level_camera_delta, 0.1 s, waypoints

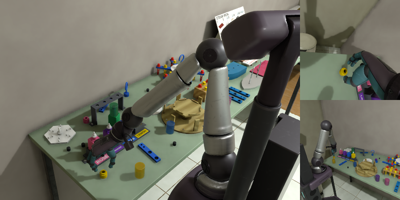R -134 827 760, 1 100 -1, -98 1 -21, 41, tips 15 19 124, 23 75 125, 6 74 125, -10 41 66, -21 40 60. Base. Camera 880, 3 56 83, 100 -5 0

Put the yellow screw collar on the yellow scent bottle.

R499508500500500500499t499500500i500500500m500501500l500500500 B500500500
